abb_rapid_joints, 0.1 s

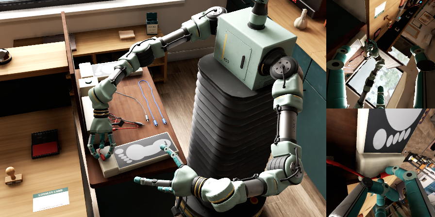R joints 75 11 -79 44 113 -64 -24, 708 -3 54, 26 52 -81, 31 75 59, 32, tips 0 28 103, 19 11 147, -18 11 147. L joints 49 48 -26 73 -86 80 -20, 630 285 230, 44 -85 -28, 86 30 42, 142, tips 0 82 147, 71 -41 147, -71 -41 147. Torso joints 409. Base. Camera 955 855 1122, -38 -62 -68, -87 50 3
T_ROB_R: MoveAbsJ [74.8,10.6,-79.5,44.3,112.7,-63.6,-24.1], vmax, fine, tool0;
T_ROB_R: g_MoveTo 31.6;
T_ROB_R: Set_thumb [0.0,28.4,102.6];
T_ROB_R: Set_index [18.7,11.0,146.9];
T_ROB_R: Set_middle [-18.4,10.7,146.8];
T_ROB_L: MoveAbsJ [49.5,47.9,-26.0,73.0,-86.4,80.1,-20.1], vmax, fine, tool0;
T_ROB_L: g_MoveTo 142.1;
T_ROB_L: Set_thumb [0.0,82.0,146.6];
T_ROB_L: Set_index [71.1,-41.0,146.5];
T_ROB_L: Set_middle [-71.1,-41.0,146.6];
Set_torso [408.7];
Set_base [0.0,0.0,0.0];

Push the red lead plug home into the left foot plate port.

T_ROB_R: g_MoveTo 5.5;
T_ROB_R: Set_thumb [0.0,28.3,102.7];
T_ROB_R: Set_index [4.7,3.0,139.9];
T_ROB_R: Set_middle [-5.3,3.3,139.3];
Set_base [-0.1,-0.1,0.0];
